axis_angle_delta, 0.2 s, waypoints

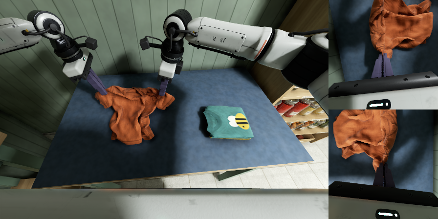R 516 9 86, 3 17 -98, 98 -20 0, 3. L 522 258 85, 3 -18 -98, -99 -15 0, 3. Base. Head 0 54. Camera 143 0 480, 58 0 -81, 0 -100 0

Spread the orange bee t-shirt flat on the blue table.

right position: -0.3 -0.3 1.6; rotation: 0.19 -0.31 0.93 5.1; gripper: 0.0
left position: -0.2 0.2 1.6; rotation: -0.17 -0.28 -0.95 5.6; gripper: 0.0
base: 0.0 0.0 0.0
